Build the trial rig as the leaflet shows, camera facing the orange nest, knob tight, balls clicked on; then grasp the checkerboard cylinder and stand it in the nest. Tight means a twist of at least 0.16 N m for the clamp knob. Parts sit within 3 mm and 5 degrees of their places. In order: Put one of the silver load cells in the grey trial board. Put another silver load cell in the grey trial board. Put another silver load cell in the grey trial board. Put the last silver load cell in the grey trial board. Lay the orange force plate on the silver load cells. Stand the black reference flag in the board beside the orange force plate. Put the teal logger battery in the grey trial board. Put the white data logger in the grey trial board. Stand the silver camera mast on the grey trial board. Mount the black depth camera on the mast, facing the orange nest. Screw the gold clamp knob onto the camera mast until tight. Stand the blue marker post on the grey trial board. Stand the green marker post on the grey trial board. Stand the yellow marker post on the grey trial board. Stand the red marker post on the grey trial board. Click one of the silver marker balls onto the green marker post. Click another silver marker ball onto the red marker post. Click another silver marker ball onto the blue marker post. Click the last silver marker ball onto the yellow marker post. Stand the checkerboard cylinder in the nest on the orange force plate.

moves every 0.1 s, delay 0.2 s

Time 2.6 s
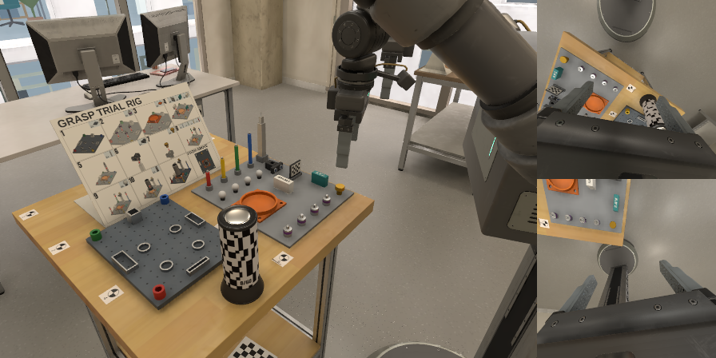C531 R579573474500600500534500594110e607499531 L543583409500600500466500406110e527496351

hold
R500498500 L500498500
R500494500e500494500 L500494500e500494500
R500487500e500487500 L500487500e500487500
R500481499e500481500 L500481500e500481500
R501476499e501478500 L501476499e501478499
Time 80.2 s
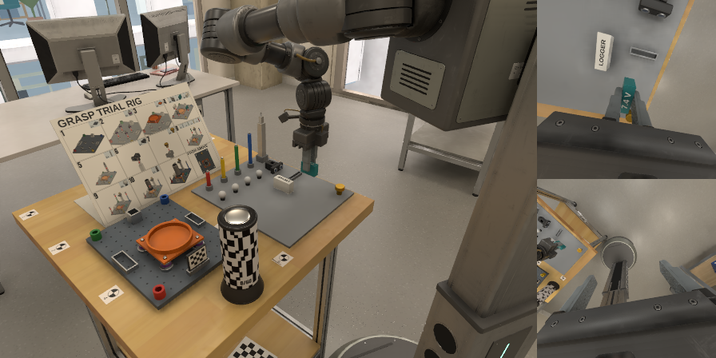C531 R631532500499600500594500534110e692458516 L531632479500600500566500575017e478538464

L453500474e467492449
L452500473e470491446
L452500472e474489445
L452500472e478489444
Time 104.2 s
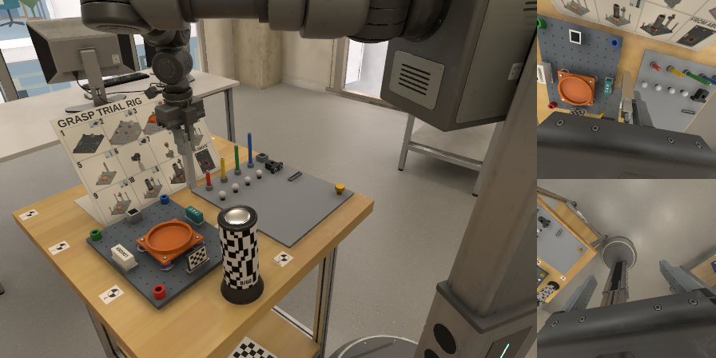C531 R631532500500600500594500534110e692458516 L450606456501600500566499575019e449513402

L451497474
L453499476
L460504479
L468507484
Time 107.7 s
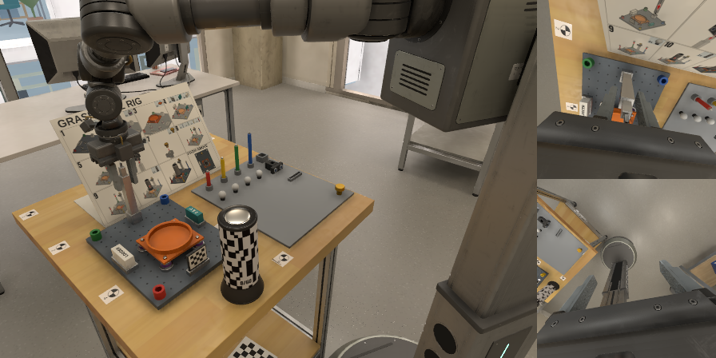C531 R631532500500600500594500534110e692458516 L417621439500600500566500575032e449519398

L501499499
hold
hold
hold
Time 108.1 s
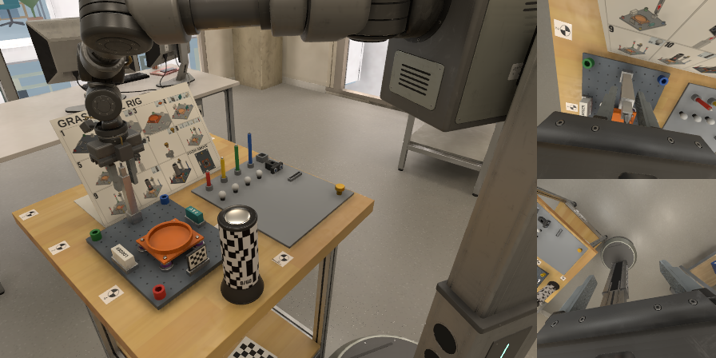C531 R631532500500600500594500534110e692458516 L417621439500600500566500575032e449519398

hold
hold
L500492500
L500483500
L500469500
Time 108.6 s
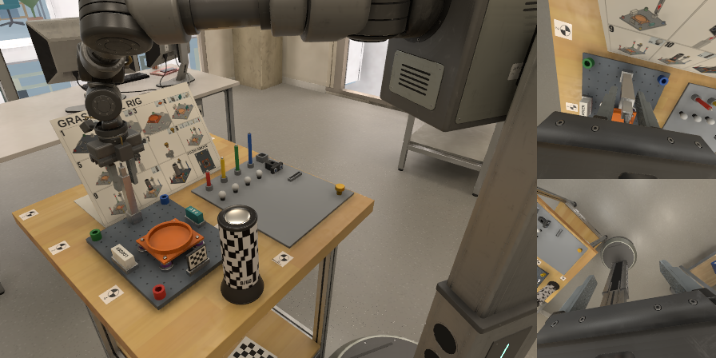C531 R631532500500600500594500534110e692458516 L417621439500600500566500575032e449518398

L501460500
L502461501
L505469503
L512479509
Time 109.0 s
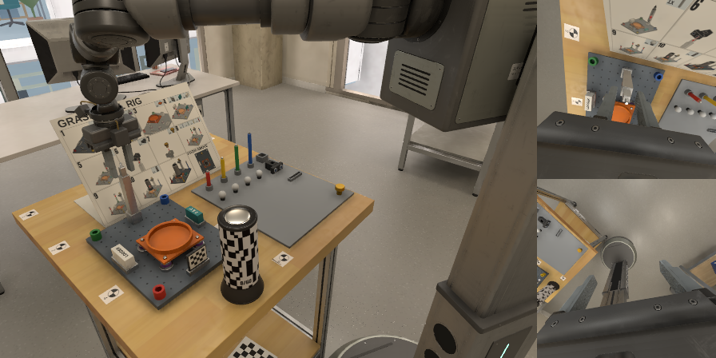C531 R631532500500600500594500534110e692458516 L417607439500600500566500575032e450514393

L521489517
L531501525
L538509530500500500516
L541515532e500499521
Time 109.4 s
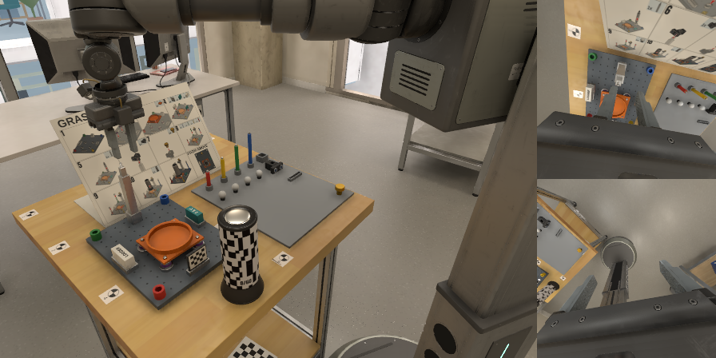C531 R631532500500600500594500534110e692458516 L423599444500600500566500575032e450512394

L541517532
L541518531
L540518531
L540519532
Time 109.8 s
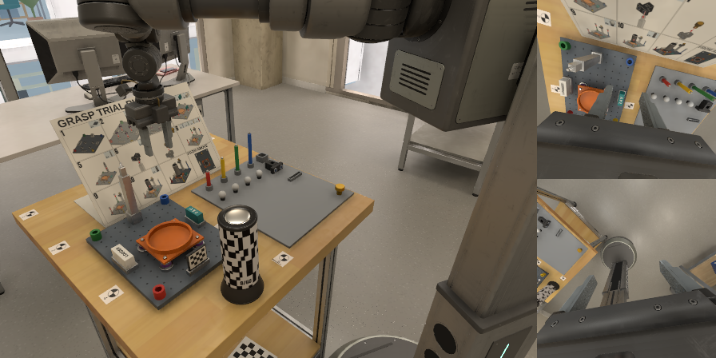C531 R631532500500600500594500534110e692458516 L438605456499600500566500575048e449512401

L540518531
L541518532
L541518532e509508542
L540518531e511508542
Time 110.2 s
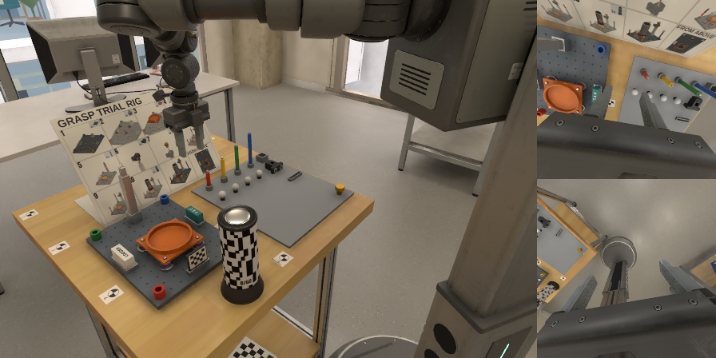C531 R631532500500600500594500534110e692458516 L457614470500600500566500575048e451517419

L541518531
L541519531
L540518532
L541519532
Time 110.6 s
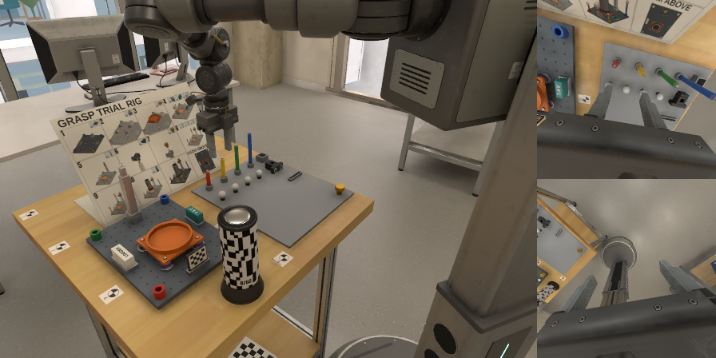C531 R631532500500600500594500534110e692458516 L473621482500600500566500575048e455520433

L540518532
L540518531
L539519529e530513539
L535520526500501500500e529514533
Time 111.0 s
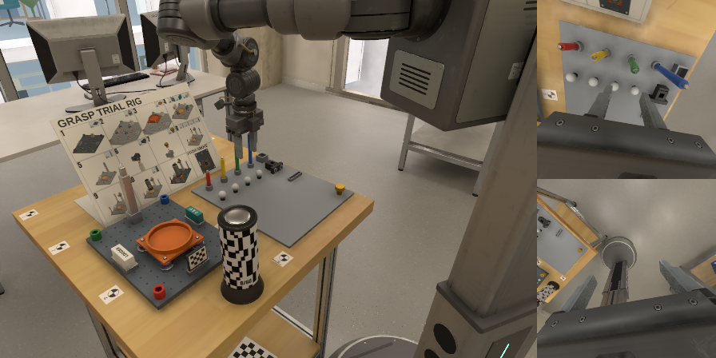C531 R631532500500600500594500534110e692458516 L490629495500600500566500575048e465527450

L528520522
L519517516
L511514509
L505510504
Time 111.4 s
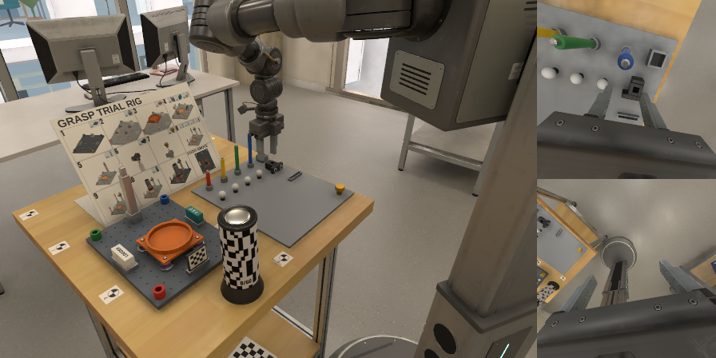C531 R631532500500600500594500534110e692458516 L505637506500600500566500575048e477533464

L502506501
hold
hold
hold
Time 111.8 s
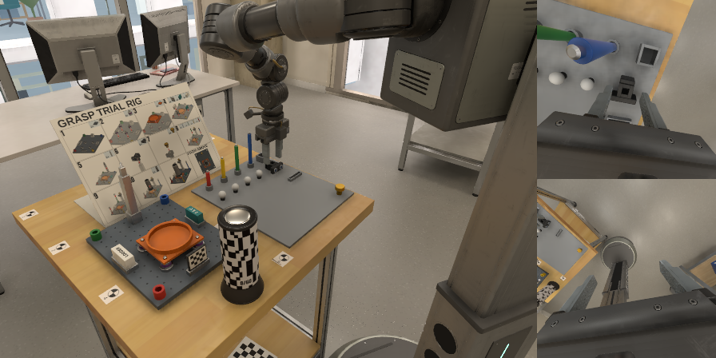C531 R631532500500600500594500534110e692458516 L508642509500600500566500575048e481537467

L500505499
L499511498
L499513498500501500500
L500511499
L501508500
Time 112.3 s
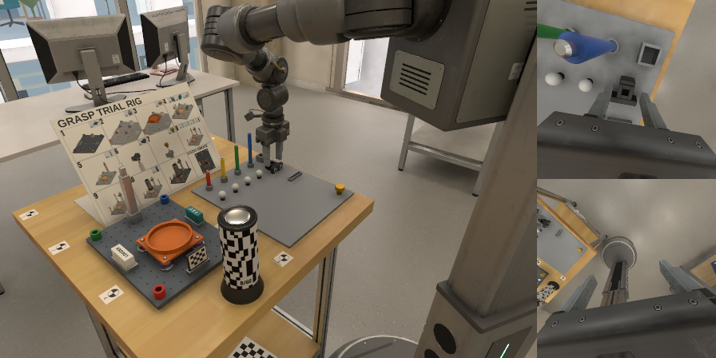C531 R631532500500600500594500534110e692458516 L508644509500600500566500575048e481539467

L500505501
hold
hold
L500500499500500500460
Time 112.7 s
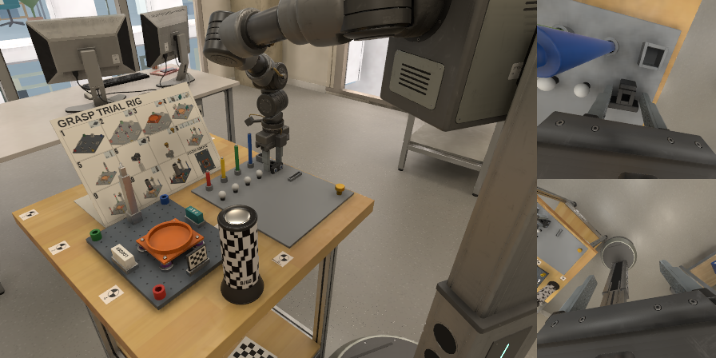C531 R631532500500600500594500534110e692458516 L508648509500600500567500574048e483541467

L500500499500500500460
L500500499500500500460
L500500500500500500470
hold
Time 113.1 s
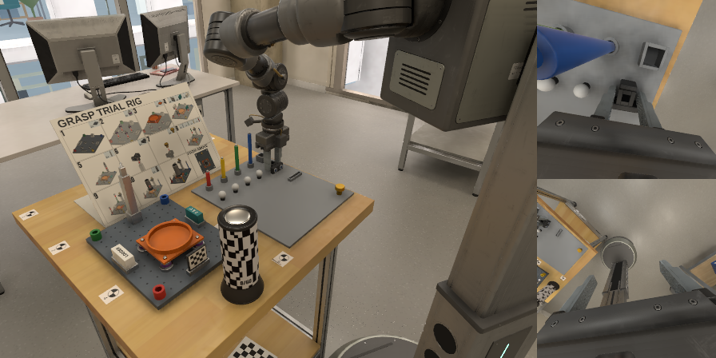C531 R631532500500600500594500534110e692458516 L508648508500600500567500574026e483541467

hold
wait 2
L500493500
L500486500
L500483500
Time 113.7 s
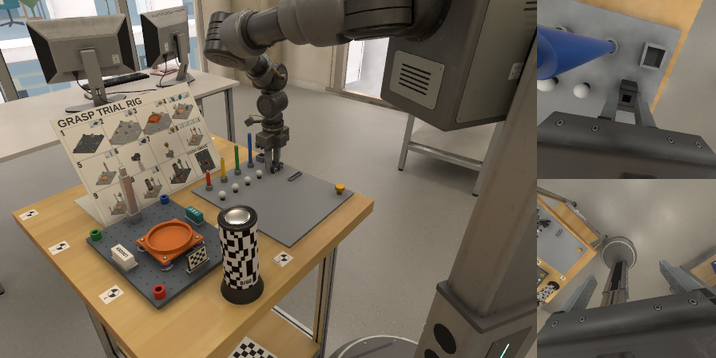C531 R631532500500600500594500534110e692458516 L508648508500600500567500574025e483541467

L500485500
L500489500
L500493500
hold
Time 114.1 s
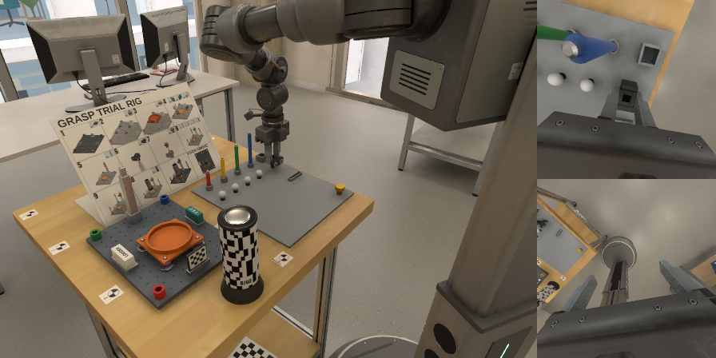C531 R631532500500600500594500534110e692458516 L508642508500600500567500574025e481537466

hold
hold
hold
L498493498
L494486495
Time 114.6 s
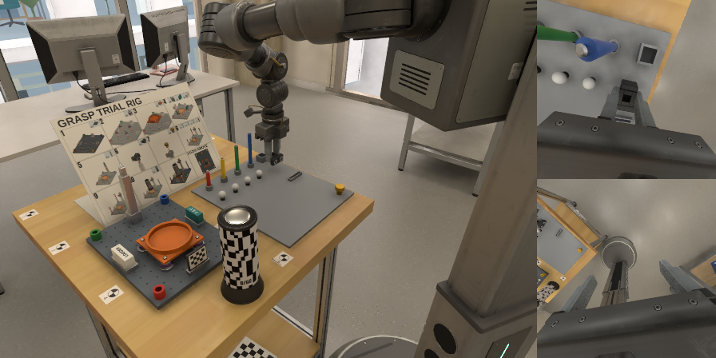C531 R631532500500600500594500534110e692458516 L508640508500600500567500574025e480536466

L483478487
L473475478e473478475
L464475472e470477469
L461478469
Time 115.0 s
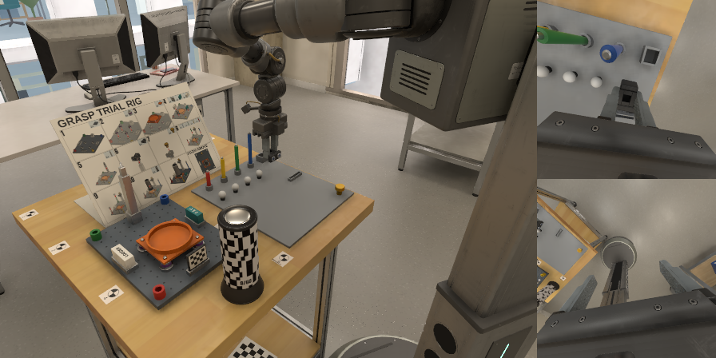C531 R631532500500600500594500534110e692458516 L504635506500600500567500574025e476533463

L459480468
L459481468
L460482468
L460482468500499500500
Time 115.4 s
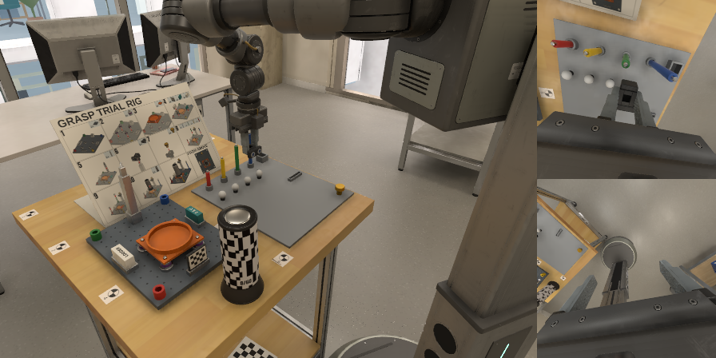C531 R631532500500600500594500534110e692458516 L488625494500600500567500574025e463524448

L459482468
L459482468e486485459
L460482468
L460482468
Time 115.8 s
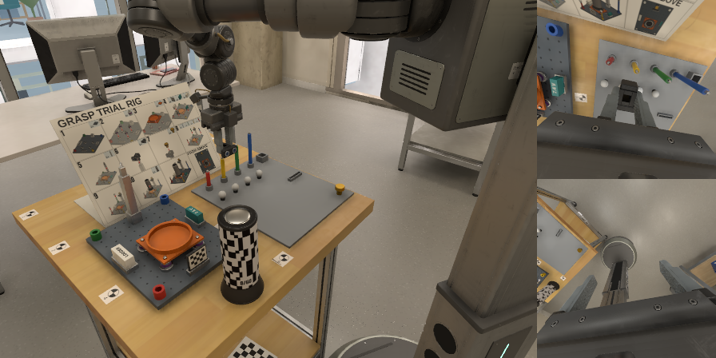C531 R631532500500600500594500534110e692458516 L471618480500600501566500575025e454519430

L460482468
L460482469
L459482469
L459482468
